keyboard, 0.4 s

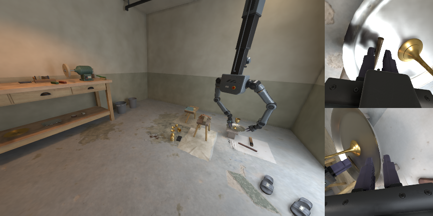R 1434 943 1544, -16 75 65, 36 65 -66, 20. L 1277 987 1735, 24 97 -8, 92 -25 -29, 20. Base. Camera 1156, 1 36 93, 100 -3 0

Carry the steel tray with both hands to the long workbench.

L> a11 r48 w21 i1 e7 l5
